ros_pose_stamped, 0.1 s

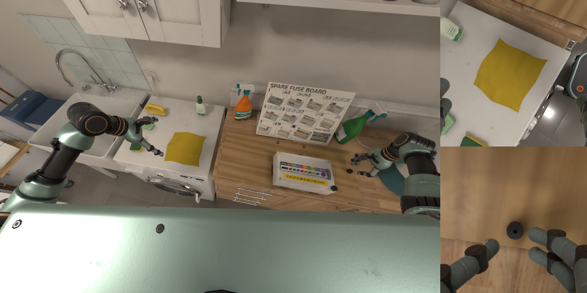R 399 -676 72, 1 1 -100, 100 3 1, 30, tips 0 -24 145, 12 23 147, -12 23 146. L 438 269 257, 35 -32 -88, -92 -32 -25, 126, tips 0 75 145, 12 -74 147, -12 -74 147. Base. Camera 118 1 760, 49 1 -87, 3 -100 0
right_pose: {position: {x: 0.3990, y: -0.6760, z: 0.0723}, orientation: {x: 0.696, y: 0.718, z: 0.004, w: 0.000}}
right_gripper: {position: 0.0297}
right_thumb: {thumb_x: 0.0000, thumb_y: -0.0237, thumb_z: 0.1454}
right_index: {index_x: 0.0115, index_y: 0.0230, index_z: 0.1469}
right_middle: {middle_x: -0.0115, middle_y: 0.0232, middle_z: 0.1462}
left_pose: {position: {x: 0.4381, y: 0.2692, z: 0.2573}, orientation: {x: 0.774, y: -0.584, z: 0.244, w: 0.025}}
left_gripper: {position: 0.1261}
left_thumb: {thumb_x: 0.0000, thumb_y: 0.0751, thumb_z: 0.1455}
left_index: {index_x: 0.0115, index_y: -0.0741, index_z: 0.1465}
left_middle: {middle_x: -0.0115, middle_y: -0.0741, middle_z: 0.1465}
base: {forward: 0.0000, left: 0.0000, turn_left: 0.000}

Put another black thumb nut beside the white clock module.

right_pose: {position: {x: 0.3996, y: -0.6760, z: 0.0721}, orientation: {x: 0.696, y: 0.718, z: 0.003, w: -0.001}}
right_gripper: {position: 0.0298}
right_thumb: {thumb_x: 0.0000, thumb_y: -0.0242, thumb_z: 0.1457}
right_index: {index_x: 0.0115, index_y: 0.0233, index_z: 0.1470}
left_pose: {position: {x: 0.4387, y: 0.2691, z: 0.2571}, orientation: {x: 0.774, y: -0.584, z: 0.243, w: 0.025}}
